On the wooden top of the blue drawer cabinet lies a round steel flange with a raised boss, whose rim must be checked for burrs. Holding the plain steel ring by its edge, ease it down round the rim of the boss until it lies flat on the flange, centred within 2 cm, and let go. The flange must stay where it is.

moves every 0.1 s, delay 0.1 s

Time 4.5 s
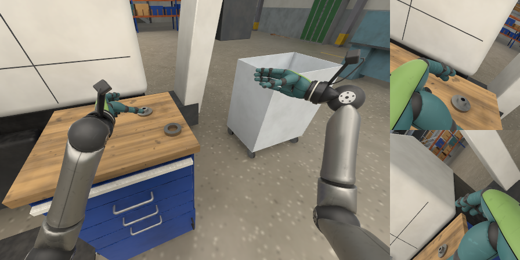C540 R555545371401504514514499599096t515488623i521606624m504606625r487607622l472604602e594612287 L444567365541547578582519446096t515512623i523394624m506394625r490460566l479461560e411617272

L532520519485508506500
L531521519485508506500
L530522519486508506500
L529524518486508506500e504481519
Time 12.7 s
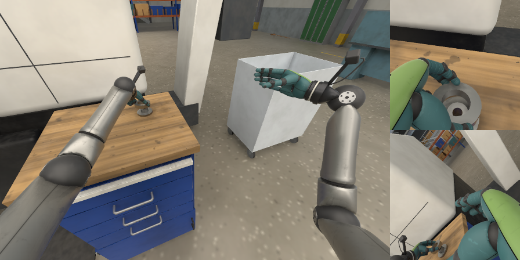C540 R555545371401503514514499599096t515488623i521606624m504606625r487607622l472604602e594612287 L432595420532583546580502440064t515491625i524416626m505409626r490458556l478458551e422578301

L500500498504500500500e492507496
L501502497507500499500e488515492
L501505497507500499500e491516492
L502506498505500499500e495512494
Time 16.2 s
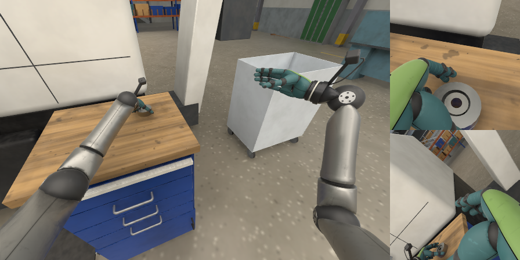C540 R555545371401503514514499599096t515488623i521606624m504606625r487607622l472604602e594612287 L432601420534578553580506441096t515511623i524395625m506394625r490460566l479460559e418586297

L500471493
L500466486501500499500
L501465478502500499500
L501469472502500498500e479505490
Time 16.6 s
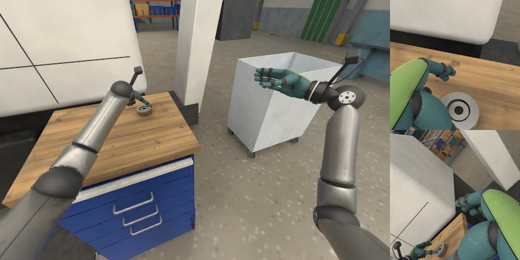C540 R555545371401503514514499599096t515488623i521606624m504606625r487607622l472604602e594612287 L432587414534576555580507441096t515512623i524394624m506394625r490460566l479460559e414586296

L501474471502500498500
L501481472502501499500
L502487475502501499500
L502491480501500499500
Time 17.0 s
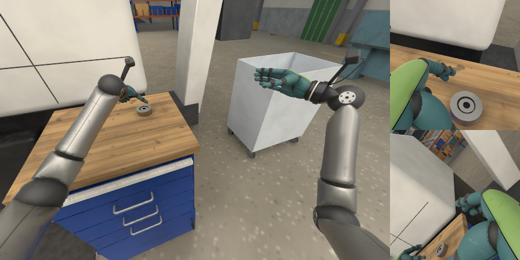C540 R555545371401503514514499599096t515488623i521606624m504606625r487607622l472604602e594612287 L433578402536574558580507441096t515512623i524394624m506394625r490460566l479460559e406589291

L501494485
L500496491500500499500
hold
hold
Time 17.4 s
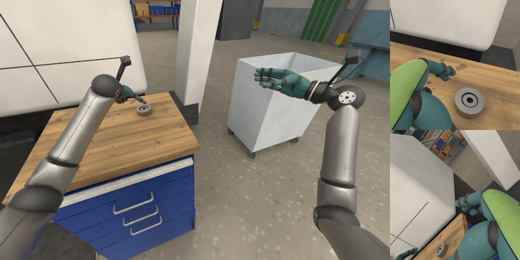C540 R555545371401503514514499599096t515488623i521606624m504606625r487607622l472604602e594612287 L433576397536573558581507441096t515512623i524394624m506394625r490460566l479460559e405590289

hold
hold
hold
hold
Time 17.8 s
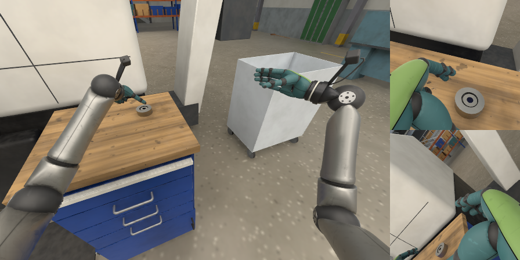C540 R555545371401503514514499599096t515488623i521606624m504606625r487607622l472604602e594612287 L433576397536573558581506441096t515512623i524394624m506394625r490460566l479460559e405590289

hold
hold
hold
hold
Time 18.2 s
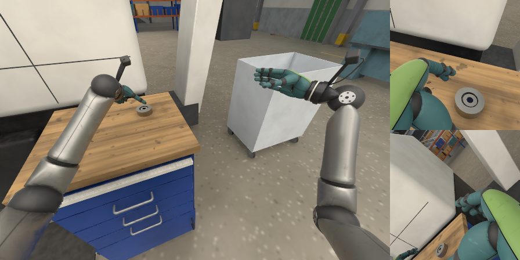C540 R555545371401503514514499599096t515488623i521606624m504606625r487607622l472604602e594612287 L433576397536573558581506441096t515512623i524394624m506394625r490460566l479460559e405590289

done
